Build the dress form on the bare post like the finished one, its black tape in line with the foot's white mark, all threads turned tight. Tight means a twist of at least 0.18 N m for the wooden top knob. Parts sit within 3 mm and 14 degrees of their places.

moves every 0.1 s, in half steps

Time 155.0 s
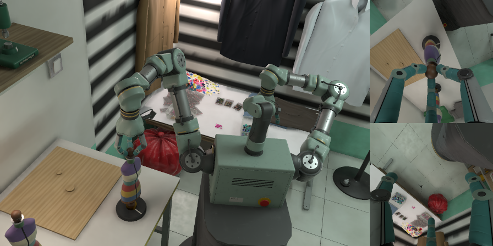C538 R604756591500600500400500502142t500418647i571541647m429541647e673707579 L469720487500600499594500466023t500519646i517490645m484491646e499668550

L502500499500634500500
L502500499500634500500
L501500497500632500500e572466456
L501500497500632500500i490507496m513504495e559472459
L501498497500632500500e537484475
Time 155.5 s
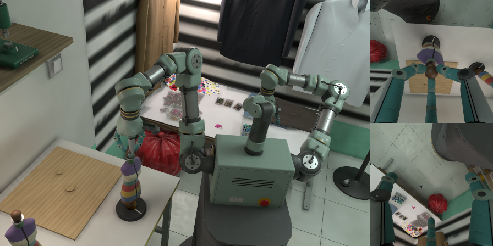C538 R605757591500600500400500502142t500418647i571541647m429541647e673707579 L469720487499600500513500401023t500520646i517490646m484490646e512660541

L501498497500630500500e525490483
L502500499500614500500e515494491
L501500497500594500500e512496493
L502500496500558500500
L501500497500528500500
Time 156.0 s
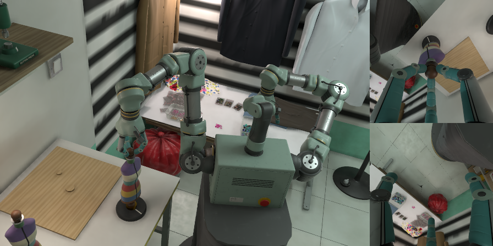C538 R604757591500600500400500502142t500418647i571541647m429541647e673707579 L469720487499600500445500417023t500520646i517491646m484490646e516659538

hold
hold
hold
L501500497500496500500t500496499i494503498m506503498
L501500497500492500500t500501500i499500500m501500500
L501500497500472500500t500502500i501499500m499499500
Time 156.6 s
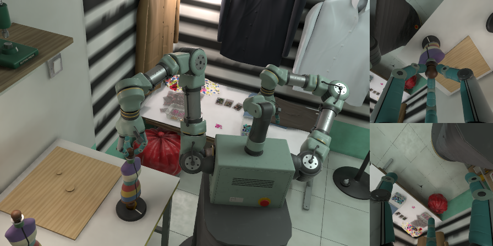C538 R604757591500600500400500502142t500418647i571541647m429541647e673707579 L469720487499600500445500416025t500521647i518490646m483490646e516659538

L501500497500448500500t500503500i502499500m498499500
L501500497500414500500t500503500i503498500m497498500
L501498497500388500500t500504500i504497500m495498500
L501498497500370500500
L501498497500364500500t500502500
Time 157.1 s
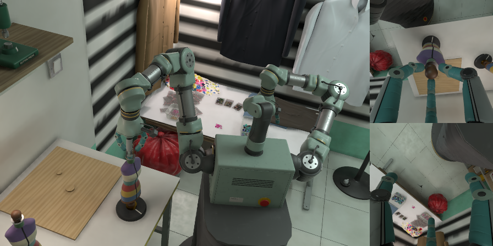C538 R604757591500600500400500502142t500418647i571541647m429541647e673707579 L469720487499600500515500401035t500526647i522487646m478487647e506663546

L501498497500364500500t500501500
L501498497500364500500
L501498497500364500500
L501498497501364502500
L501498497501364502500
